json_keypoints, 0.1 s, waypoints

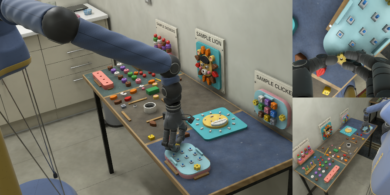R 319 -956 830, -1 0 -100, -97 -24 1, 13, tips 0 -20 158, 15 17 160, -15 13 161. Base. Camera -620 -1880 1735, 59 67 -45, 71 -70 -11
{"arm": {"points": [319.7, -956.5, 949.6, 334.6, -952.1, 829.5, 303.0, -959.9, 829.7], "thumb": [0.0, -20.0, 158.4], "index": [15.2, 16.9, 159.7], "middle": [-15.2, 13.3, 161.5]}, "base": [0.0, 0.0, 0.000]}

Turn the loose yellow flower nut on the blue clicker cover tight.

{"arm": {"points": [318.8, -959.5, 949.6, 327.4, -964.0, 829.6, 310.3, -953.6, 829.7], "thumb": [0.0, -11.5, 154.4], "index": [15.2, 9.9, 157.2], "middle": [-15.2, 1.4, 155.6]}, "base": [0.0, -0.1, -0.001]}
